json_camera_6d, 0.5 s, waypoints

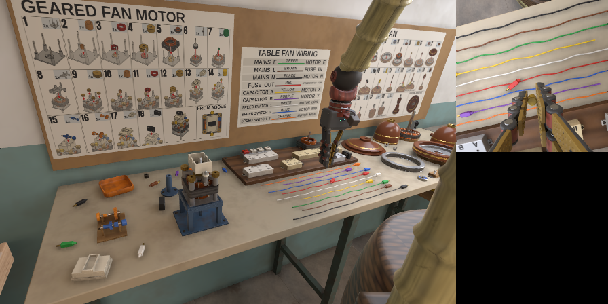R 345 26 868, -3 91 41, -97 6 -22, 13. Camera 459, 4 -91 -41
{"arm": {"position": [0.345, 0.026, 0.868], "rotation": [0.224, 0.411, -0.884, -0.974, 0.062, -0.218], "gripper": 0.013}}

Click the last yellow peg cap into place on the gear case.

{"arm": {"position": [0.190, 0.006, 0.745], "rotation": [0.436, 0.380, -0.816, -0.899, 0.141, -0.414], "gripper": 0.000}}
